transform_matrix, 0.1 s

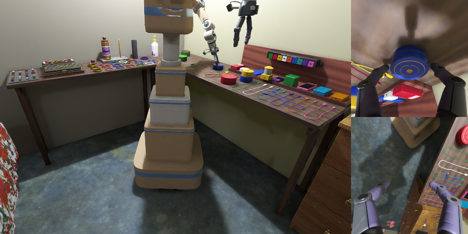R 307 -339 1033, 0 0 -100, 64 77 0, 89, tips 0 -53 146, 0 53 146. L 369 342 766, 38 -8 -92, 21 98 0, 93, tips 0 55 146, 0 -54 147. Base. Camera 37 -1197 1142, 0 87 -49, 100 1 3
right matrix: -0.766 0.643 0.003 0.307 0.643 0.766 0.002 -0.339 -0.001 0.004 -1.000 1.033; gripper: 0.089; thumb: 0.000 -0.053 0.146; index: 0.000 0.053 0.146
left matrix: -0.900 0.209 0.383 0.369 0.193 0.978 -0.079 0.342 -0.391 0.003 -0.921 0.766; gripper: 0.093; thumb: 0.000 0.055 0.146; index: 0.000 -0.054 0.147
base: 0.000 0.000 0.000

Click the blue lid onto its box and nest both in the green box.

right matrix: -0.766 0.643 0.003 0.307 0.643 0.766 0.003 -0.339 0.000 0.004 -1.000 1.033
left matrix: -0.900 0.208 0.383 0.369 0.193 0.978 -0.080 0.342 -0.391 0.002 -0.920 0.766; gripper: 0.069; thumb: 0.000 0.041 0.146; index: 0.000 -0.042 0.147
